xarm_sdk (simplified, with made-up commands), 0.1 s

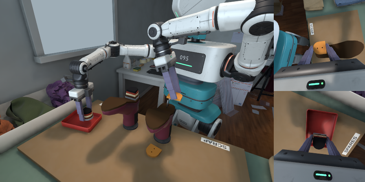R 586 -255 77, 0 0 -100, -85 -53 0, 57. L 318 90 262, -15 38 -91, 93 36 0, 57. Base. Camera 790 378 522, -60 -68 -43, -76 65 3
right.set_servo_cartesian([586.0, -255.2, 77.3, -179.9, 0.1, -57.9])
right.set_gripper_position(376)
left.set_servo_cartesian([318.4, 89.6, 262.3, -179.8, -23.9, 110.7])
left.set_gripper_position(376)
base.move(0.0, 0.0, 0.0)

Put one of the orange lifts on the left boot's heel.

right.set_servo_cartesian([585.5, -254.1, 60.8, -180.0, 0.1, -57.9])
right.set_gripper_position(279)
left.set_servo_cartesian([323.7, 72.8, 259.1, -179.8, -24.0, 111.1])
left.set_gripper_position(281)
base.move(-0.2, 0.0, 0.0)
